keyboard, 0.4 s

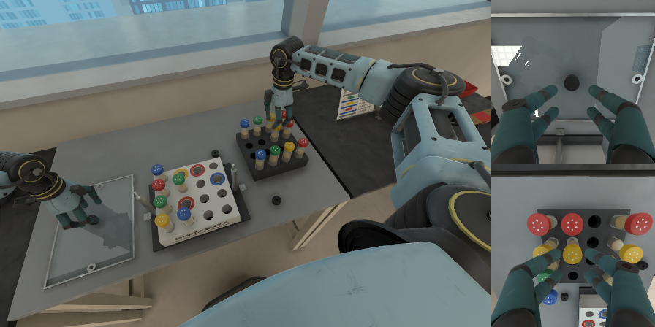R 109 462 530, 0 100 0, 34 0 -94, 33, tips 18 -24 131, 19 24 131, -19 24 131, -19 -25 131. L -453 542 222, 0 100 0, -32 0 95, 43, tips 19 29 131, 19 -30 131, -19 -30 131, -19 30 131. Base. Camera 610, 0 81 59, 100 0 0

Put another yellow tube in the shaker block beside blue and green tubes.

R> d3 f24 w3 x14 thumb 0 9 0 index 0 -8 0 middle 0 -8 0 ring 0 9 0
